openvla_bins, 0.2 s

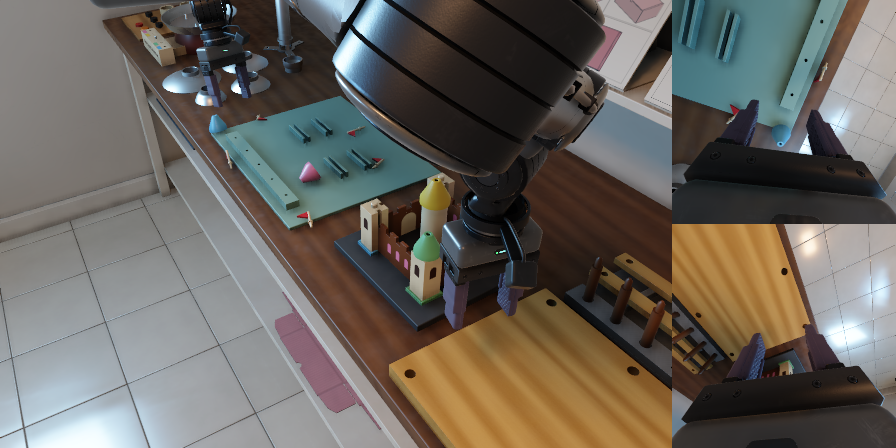R 171 98 721, 4 79 61, -96 20 -19, 57. L -244 -297 1433, 18 90 39, -76 38 -53, 68. Base. Camera 748, -4 -79 -61

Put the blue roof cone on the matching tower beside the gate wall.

128 128 128 128 128 128 156 102 123 154 128 137 131 185 128 128 128
